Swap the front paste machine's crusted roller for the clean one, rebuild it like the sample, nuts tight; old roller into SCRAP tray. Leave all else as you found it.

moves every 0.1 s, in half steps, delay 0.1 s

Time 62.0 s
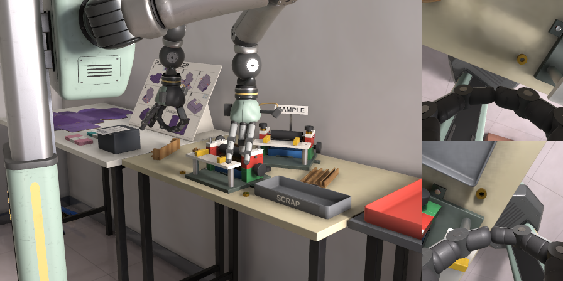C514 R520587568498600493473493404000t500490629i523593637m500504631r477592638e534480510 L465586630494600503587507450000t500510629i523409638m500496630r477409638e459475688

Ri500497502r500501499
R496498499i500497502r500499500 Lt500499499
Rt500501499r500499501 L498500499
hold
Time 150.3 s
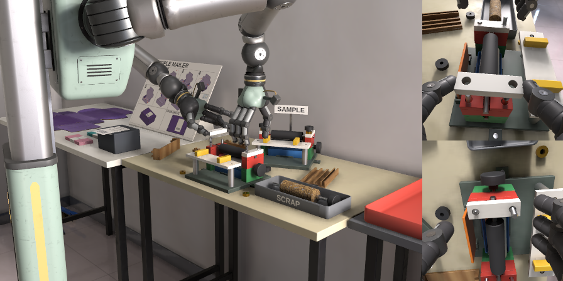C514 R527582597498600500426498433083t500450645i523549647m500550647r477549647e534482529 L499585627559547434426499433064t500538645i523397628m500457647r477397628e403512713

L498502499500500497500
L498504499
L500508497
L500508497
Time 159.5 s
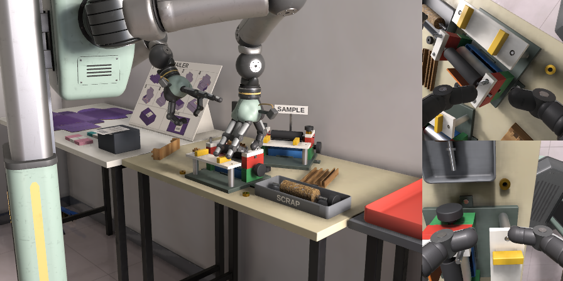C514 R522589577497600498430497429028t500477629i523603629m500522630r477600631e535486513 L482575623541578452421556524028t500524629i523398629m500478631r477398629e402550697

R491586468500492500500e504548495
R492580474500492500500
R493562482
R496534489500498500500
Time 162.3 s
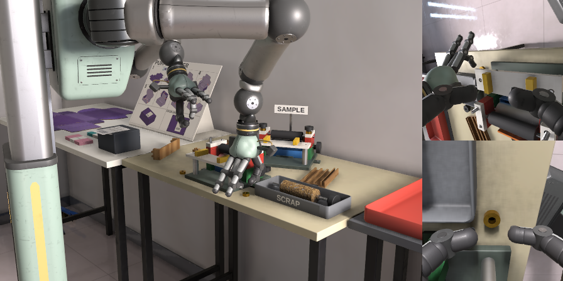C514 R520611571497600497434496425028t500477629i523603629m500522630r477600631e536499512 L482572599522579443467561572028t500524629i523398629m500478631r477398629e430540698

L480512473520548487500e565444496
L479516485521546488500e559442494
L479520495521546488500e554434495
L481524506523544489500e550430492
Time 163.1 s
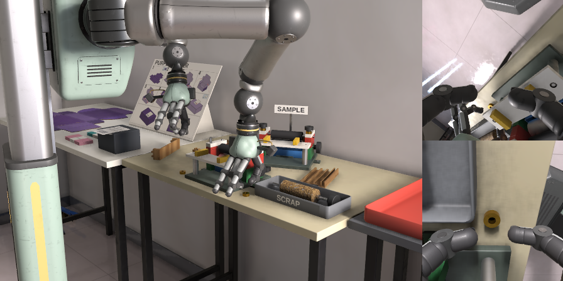C514 R520611571497600497434496425028t500477629i523603629m500522630r477600631e536499512 L474582599502593465532533589028t500524629i523398629m500478631r477398629e455512695

L493520550525530496500e521430488
L495518551524526498500e520436487
L499512549521522498500e515442483
L500506547520518500500e511446488
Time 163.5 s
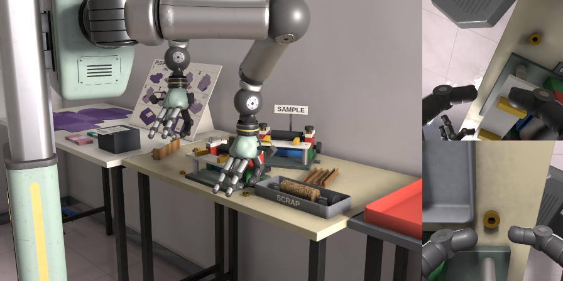C514 R520611571497600497434496425028t500477629i523603629m500522630r477600631e536499512 L473586610499598481552517584028t500524629i523398629m500478631r477398629e460497692

L501506546518516499500e508452489
L500504540516512499500e506462489
L500502530512508501500e504470491
L500500520507506500500e502480494
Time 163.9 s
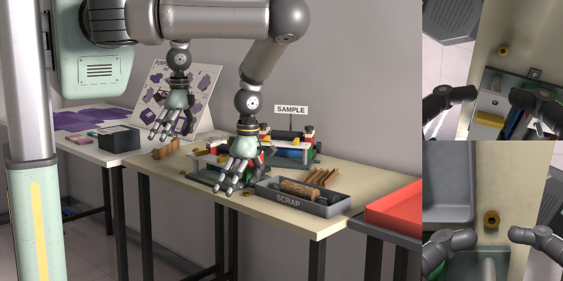C514 R520611571497600497434496425028t500477629i523603629m500522630r477600631e536499512 L473588620498600494561506579028t500524629i523398629m500478631r477398629e462487689

L499498512506504499500e502488497
L498498506503502500500
hold
hold
hold
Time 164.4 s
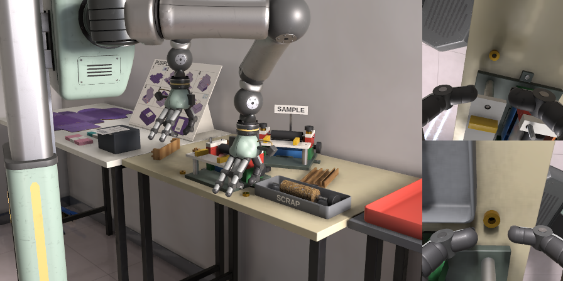C514 R520611571497600497434496425028t500477629i523603629m500522630r477600631e536499512 L474588622498600497563504578028t500524629i523398629m500478631r477398629e462484688

hold
hold
L497500500
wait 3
L498508493
L498518489499498502500
L500534493
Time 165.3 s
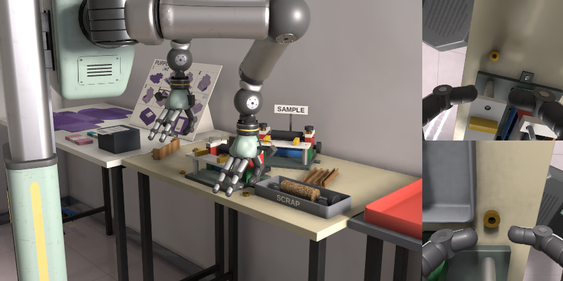C514 R520611571497600497434496425028t500477629i523603629m500522630r477600631e536499512 L473589622497600497563504578028t500524629i523398629m500478631r477398629e462485688

L501548498
L498566499
L497578498
L498568499e510546493
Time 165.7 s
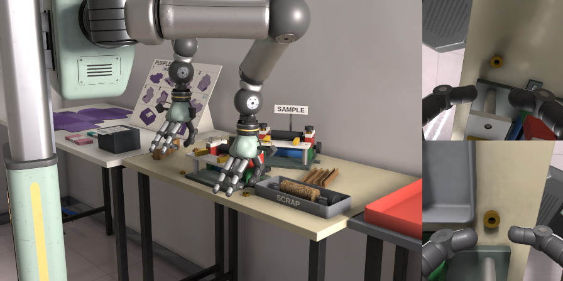C514 R520611571497600497434496425028t500477629i523603629m500522630r477600631e536499512 L474599621496600496562505578028t500524629i523398629m500478631r477398629e465493687

L498552499
L497526500
L497508500
hold
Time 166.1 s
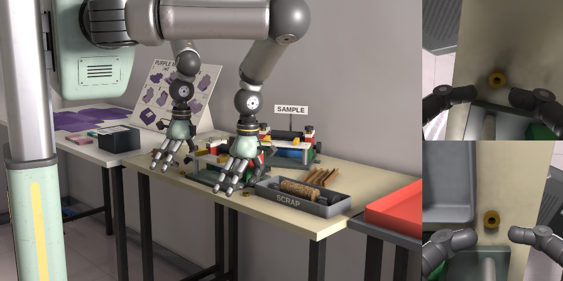C514 R520611571497600497434496425028t500477629i523603629m500522630r477600631e536499512 L474611621496600496562505578028t500524629i523398629m500478631r477398629e466501685

hold
R498514499501502498500 L500512500501500498500
R498528499 L502524501
R498528499501502498500 L500526500503500500500
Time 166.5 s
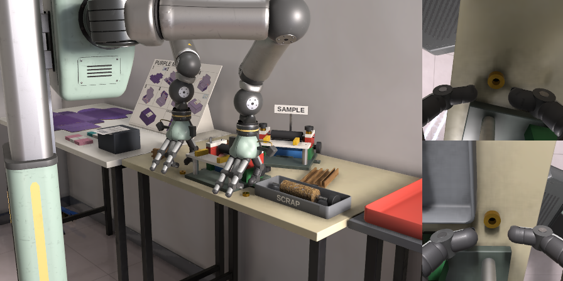C514 R520612571497600498434496425028t500477629i523603629m500522630r477600631e536500512 L474612621497600497562504578028t500524629i523398629m500478631r477398629e467502685

R498522499 L499524502
R498512499 L497512500
L497504500
hold
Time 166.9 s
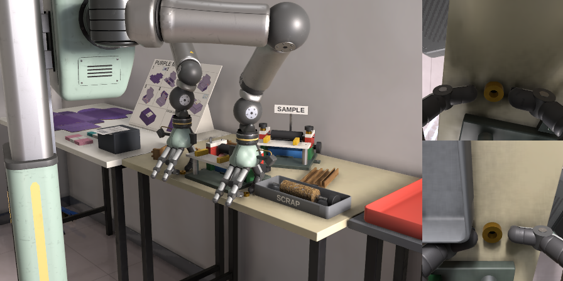C514 R520617571498600498433497426028t500477629i523603629m500522630r477600631e536504513 L474617621497600498562503578028t500524629i523398629m500478631r477398629e467506684

hold
R498500499
L498500499
R498500499
Rt500499500
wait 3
R497500500t500501500m500499500r500502498 Lt500499500m500502500
Rt500505500m500495500 Lt500496500m500505500
Lm500505500
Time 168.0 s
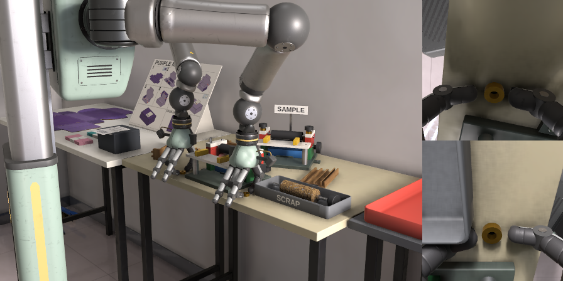C514 R520618571498600498433497426028t500477628i523603629m500522630r477600632e536504513 L474618621497600498562503578028t500524629i523398629m500478631r477398629e467506684

Rm500495500r500503497 Lt500496500m500505500
Rm500495500 Lt500496500m500505500
Rt500502501m500495501 Lm500505500
Rt500503500m500495500 Lt500496500m500505500
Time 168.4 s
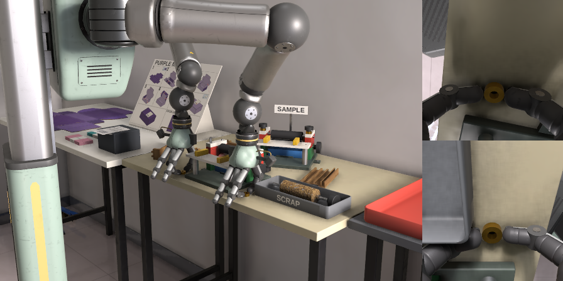C514 R520618571498600498433497426018t500481628i523603629m500516630r477599632e536504513 L474618621497600498562503578018t500520629i523398629m500484631r477398629e467506684

Rt500499500m500499500 Lt500500499m500502499
Rt500500499i500498502m500497498r500503497 Lt500499498i500504503m500504497r500504503
Rt500502498i500495504m500495496r500499500 Lt500498498i500506505m500506496r500506505
Ri500494505m500495497r500496503 Lt500497498i500506505r500506505
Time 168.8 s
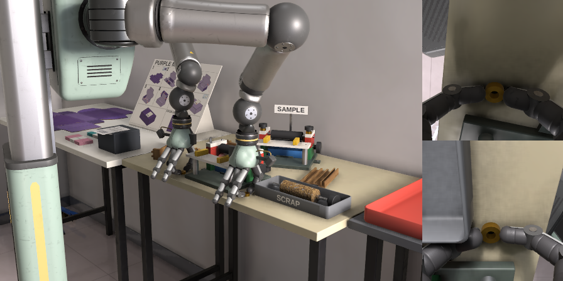C514 R520618571498600498433497426015t500481628i523603629m500514631r477599633e536504513 L474617621497600498562503578016t500519629i523398630m500486631r477398629e467506684

Rt500504499i500494505m500494498r500494504 Lt500496498i500506505m500506497r500506505
Ri500494505r500496503 Li500506505m500505498r500506505
R498498499i500494505r500498501 Li500507505r500507505
R498490499i500493505 L497492500i500507504m500505498r500507504
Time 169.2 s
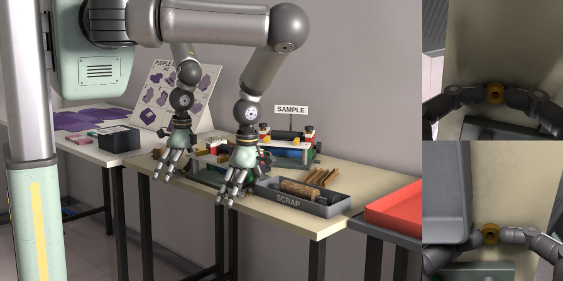C514 R520618571498600498433497426013t500482628i523596635m500513630r477589640e536504513 L474618621497600498562503578014t500519628i523405636m500487630r477405635e467506684

R498484499i500493504r500501500 L497484500t500496499i500506504r500507504
R499480502i500493504 L498480499i500507504m500505498r500507504
R498480499i500493504 L498480499t500496498i500507504m500505498r500507504
R498480499i500493504r500500499 L497480500t500496498i500505503r500507504
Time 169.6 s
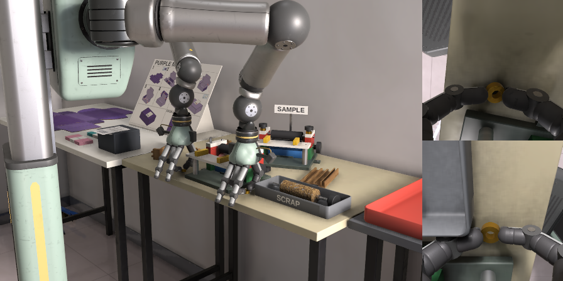C514 R520615571498600498433497426013t500482628i523587640m500513630r477588641e536502512 L474615621497600498562503578012t500518629i523413641m500488630r477413640e467504684

R498482499i500493504r500498501 L498482499i500504502r500507503
R497488500r500496502 L498490499
Rr500494503 L498496499
hold
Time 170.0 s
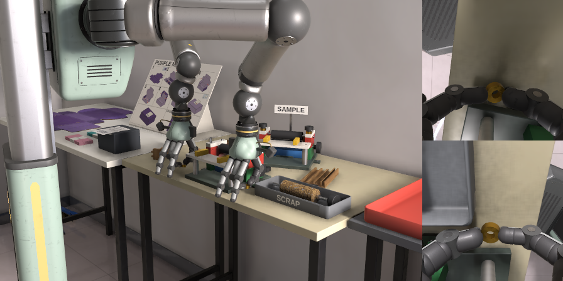C514 R520612571498600498433497426013t500482628i523580644m500513630r477587641e536500511 L474612621497600498562503578012t500518629i523419644m500488630r477422645e467502685

Rr500495502 Lt500495498i500502501m500506498
R498494499r500495502 L497494500500502500500
R498474499501498498500 L497474500501510496500
R499450502501494498500e499462494 L498450499503522492500
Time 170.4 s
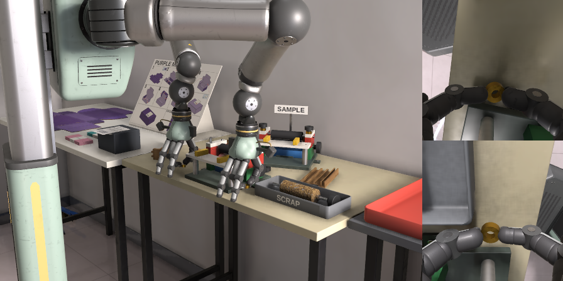C514 R520611571498600498433497426013t500482628i523579645m500513630r477580644e536500511 L474611621497600498562503578012t500518629i523420645m500488631r477423645e467502685

R498420506504490498500e497444490 L503420500506540489500e504430488
R499398512504486498500 L508400499511556486500
R499398524505486496500 L523398499513564485500
R501410543505486496500 L540412500516568485500
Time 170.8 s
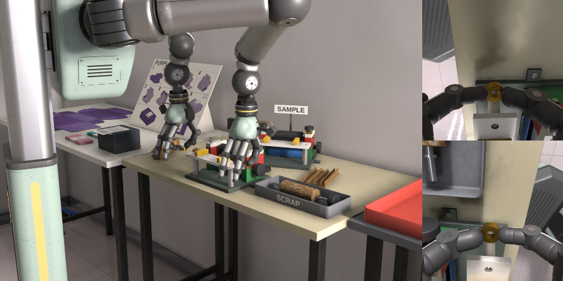C514 R520595572499600501439500421013t500482628i523579645m500513630r477578645e535489508 L475595621506600502582494557012t500517629i523421645m500488631r477423645e467488683

R506442566504486495500 L565444503515564486500
R508478583502486497500 L582480503516556489500e510476480
R507512575501488498500 L572512504514544491500
R505528551501492498500 L550528502510530493500
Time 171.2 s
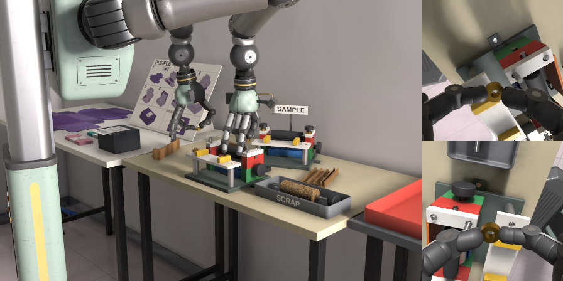C514 R522582585502600504448505415013t500482628i523579645m500513630r477578645e534482517 L489583622518598507598481511012t500517629i523421645m500488631r477423645e468476679

R501522523 L524520501505516496500
R498506506 L504504498
L495498496
R497498498501500498500
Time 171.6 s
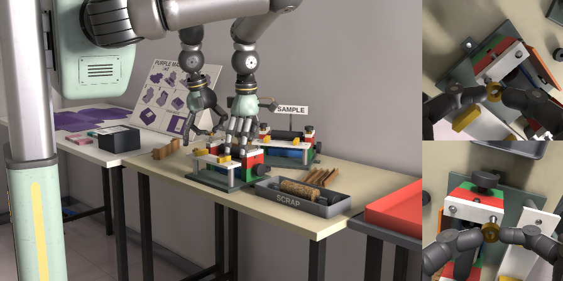C514 R523587592502600504451505413013t500482628i523579645m500513630r477578645e535484524 L496587623522597509598478496012t500517629i523421645m500488631r477423645e471478677

R498498499
L500500500
hold
hold
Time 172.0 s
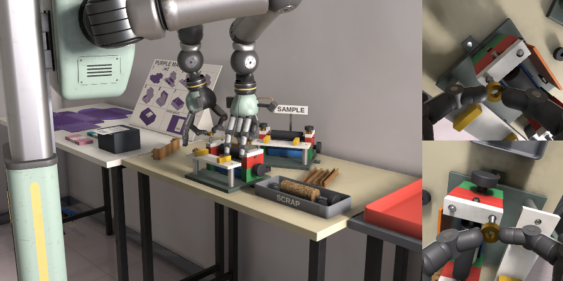C514 R523587592503600505451506413013t500482628i523579645m500513630r477578645e535484524 L496587622522597509598478496012t500517629i523421645m500488631r477423645e471478677

hold
L500498500
hold
hold
hold
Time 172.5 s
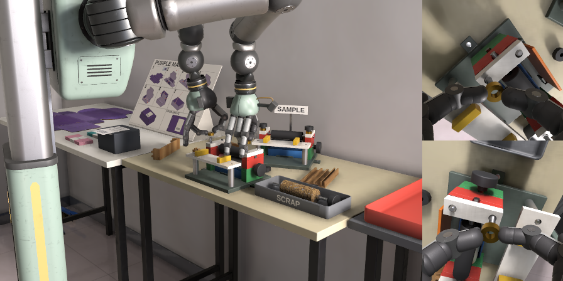C514 R523587592503600505451506413013t500482628i523579645m500513630r477578645e535484524 L497587622522597509598478496012t500517629i523421645m500488631r477423645e471478677

R497500500499500504500 L497500500500500503500
R497504500497500508500
R497506500 L497498500499500504500
R498508499 L497498500498500506500
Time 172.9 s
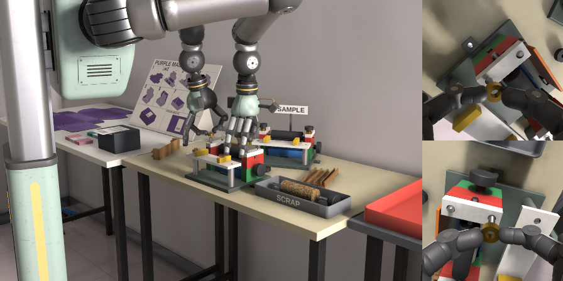C514 R522587592500600503451503413013t500482628i523579645m500513630r477578645e535485524 L496587623520597509598480496012t500517629i523421645m500488631r477423645e471479677

R498508499 L497502500
R497508500 L498506499
R497506500 L498508499
L498510499
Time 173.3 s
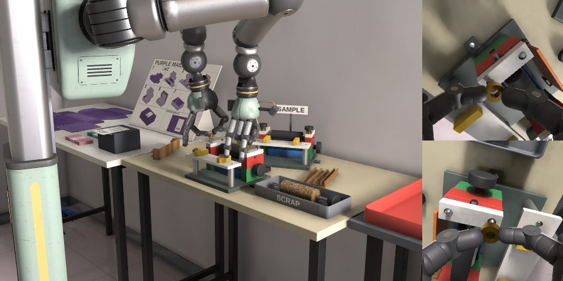C514 R522589592500600503451503413013t500482628i523579645m500513630r477578645e535486525 L496588623518598508598482497012t500517629i523421645m500488631r477423645e470479677

hold
hold
hold
hold
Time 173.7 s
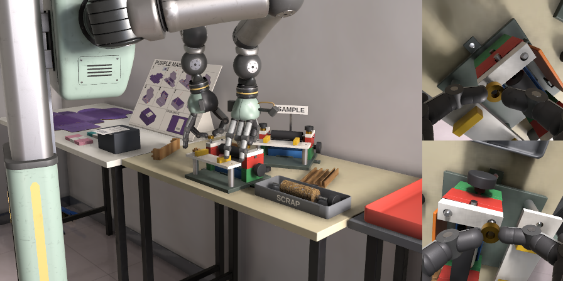C514 R522590592500600503451503413013t500482628i523579645m500513630r477578645e535486525 L496589623518598508598482497012t500517629i523421645m500488631r477423645e471480677

hold
L497498500
hold
Lt500497498m500507496
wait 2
R498506499 L497506500
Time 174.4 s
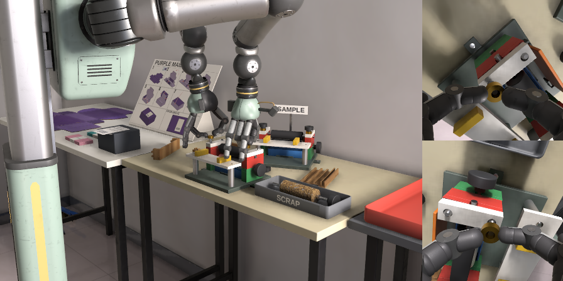C514 R522590592500600503451503413013t500482628i523579645m500513630r477578645e535486525 L496589623518598508598482497012t500518629i523421645m500488631r477423645e471480677

R498514499 L497514500
R498516499 L498516499
R500512500e500504507 L498512499
R497506500e498498509 L497506498
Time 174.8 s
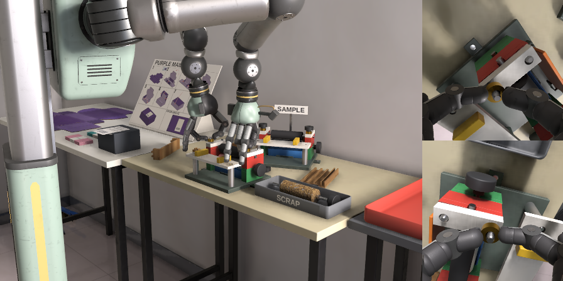C514 R522592592499600503451503413013t500482628i523579645m500513630r477578645e535488525 L496592623518598508598482497012t500518629i523421645m500488630r477423645e471482677

hold
R498498499
hold
Rm500496498 Lt500497499m500505498
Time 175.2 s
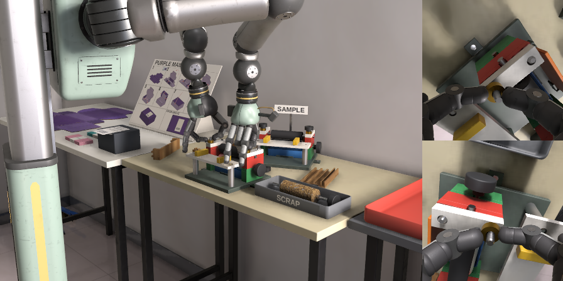C514 R522593592500600503451503413013t500482628i523579645m500513630r477578645e535488526 L496592623518598508598482497012t500518629i523421645m500488630r477423645e472483677

Rt500501500m500499500 Lt500499499m500502499
Rt500499500m500501500 Lt500501500m500499500
hold
Rt500499500 Lt500501500m500498500
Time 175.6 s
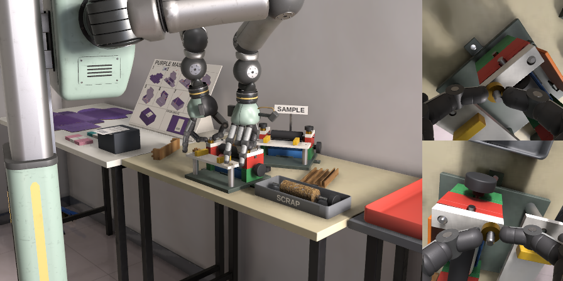C514 R522593592500600503451503413015t500481629i523579645m500514631r477578645e535488526 L496592623518598508598482497013t500519629i523421645m500488630r477423645e472483677

Rt500499500m500501500 Lt500502500i500498499m500498500r500498499
Rt500496500m500503500 Lt500505500i500488493m500493500r500488494
Rt500492501i500508496m500509500r500508496 Lt500506500i500483490m500491500r500486492
R498496499t500494500i500514492m500508500r500514492 L498496499t500504500i500483489r500483490
R497482500t500497500i500514492m500505500r500514492 L498482499i500488491r500488492
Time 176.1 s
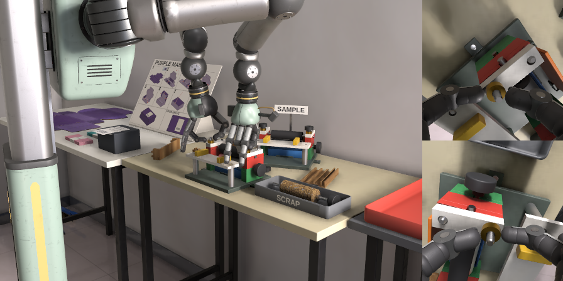C514 R522593592500600503451503413021t500478629i523580644m500517631r477579644e535488526 L496592623518598508598482497022t500522629i523412640m500482630r477414641e472483677

R497464500t500501500i500511492r500513491 L497466500r500491494
R498450499i500508493r500510493 L497454500i500493494r500493494
R497448498t500501500i500507494r500508494 L497452500r500495496
R496466499i500508494 L498468499502500501500
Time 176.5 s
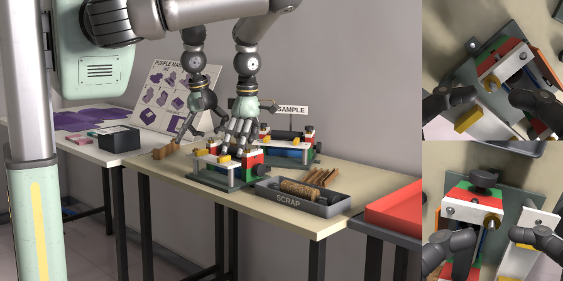C514 R522586592500600503451503413029t500476629i523595635m500522631r477595635e535484524 L496586623518598508598482497028t500524629i523403634m500478631r477401632e470479678

Rr500504497 Li500497498
Rr500503497 Lr500499499
R500500500r500503498
hold
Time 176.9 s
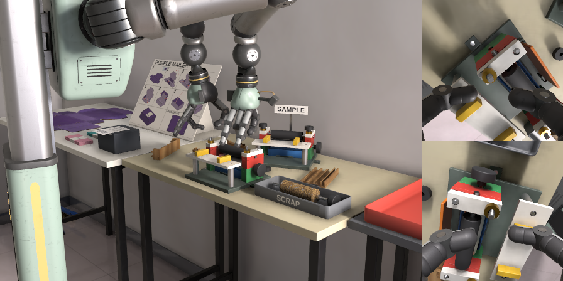C514 R522582592500600503451503413028t500476629i523603629m500522631r477601630e534481523 L496582623518598509598483497029t500524629i523398630m500478631r477398629e469476677

Lt500505506m500494506
Lt500519515m500478515
Lt500538517m500460516
Lt500543511m500456509
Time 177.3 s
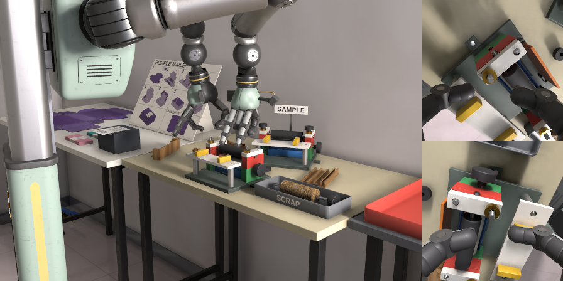C514 R522582592500600503451503413028t500476629i523603629m500522631r477603629e534481523 L496582623518598509598483497040t500529635i523398629m500471637r477397629e469476677

Lm500469502
Lt500520499m500484499
Lt500510498
Lm500498500
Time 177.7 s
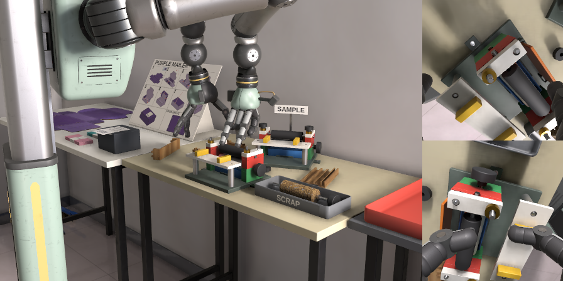C514 R522582592500600503451503413028t500476629i523603629m500522631r477603629e534481524 L496582623517598509598483497125t500571646i523398629m500428647r477397629e469476677

hold
Rt500494507m500506506
Rt500480516m500522515
Rt500460517m500540516
Rt500458511m500544509
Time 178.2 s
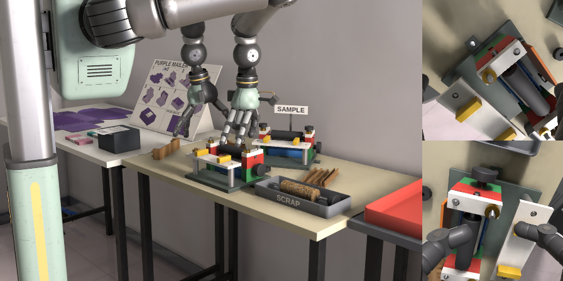C514 R522582592500600503451503413051t500466639i523603629m500535642r477603629e534481523 L496582623517598509598483497126t500576645i523398629m500426647r477397629e469476677

hold
Rt500480498m500516499
Rm500506499
hold
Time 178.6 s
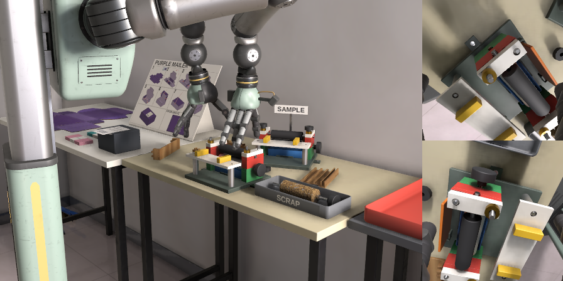C514 R522582592500600503451503413126t500428646i523603629m500573647r477603629e534481523 L496582623517598509598483497126t500576645i523398629m500426647r477397629e469476677

R498498499t500500499m500498500 Lt500498500m500502500
R504500498500496500500t500505500m500495500 Lt500494500m500505500
R511502496500492500500t500508500m500491500 Lt500491500m500508500
R518504493500490500500t500510500m500490500 L503490500498494499500t500490500m500510500e497490500
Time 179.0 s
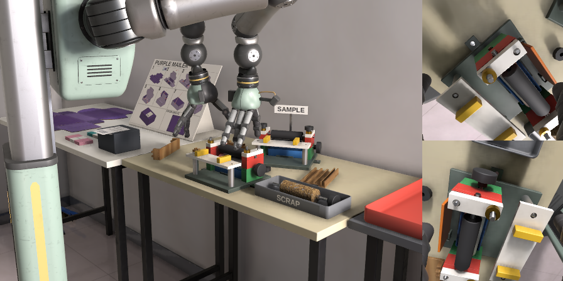C514 R523583592499600503453503412124t500429645i523603629m500570647r477603629e534481523 L496582623518598509598483497125t500572645i523398629m500430647r477397629e469476677

R523506492500486500500t500510499m500489499 L510480500496486499500t500490500m500511500
R530508490498480499500t500508499m500490499 L523478499496474499500t500491500m500511500
R536510489500474497500t500506500m500489500 L536480502493464500500t500493500m500511500
R541512488500468497500t500506500m500489500 L548484503490456500500t500494500m500511500
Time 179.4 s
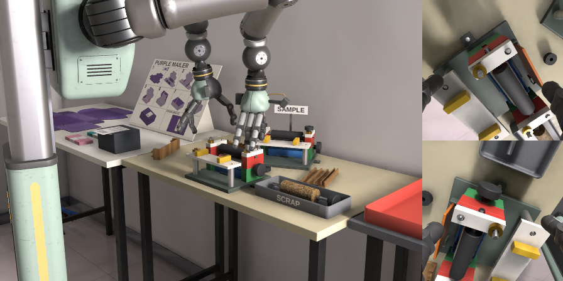C514 R529584590499600503464502407100t500439645i523603629m500557646r477603629e534482522 L500579623517598509598482512100t500561645i523398629m500443647r477397629e469474677

R544512488498464499500t500506500m500489500 L552488501490450500500t500494499m500511499
R542512487498460499500t500508500m500488500 L552492501490448500500t500493499m500511499
R540512487501460498500t500508499m500488500 L549496501490448500500t500493500m500511500
R540510487501460498500t500509499m500488500 L547496500490446500500t500492500m500511500e513502482
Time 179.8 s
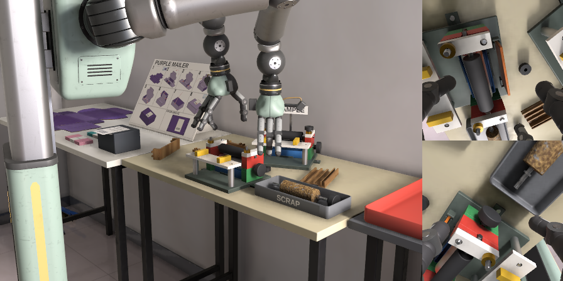C514 R539588588499600502492502400080t500446645i523603629m500544646r477603629e535482521 L512577623513599507586485548080t500554645i523398629m500456646r477397629e470475677

R538510489498460499500t500509500m500488500 L544498500492448501500t500491500m500512500e513488475
R538512489498460499500t500509500m500490500 L544500500493448500500t500491500m500512500e515498476
R538512489498460499500t500509500m500495500 L543504502493446500500t500491500m500505500e516514482
R538512489500460497500t500509500m500496500 L540510503492446501500t500491500m500505500e517524483
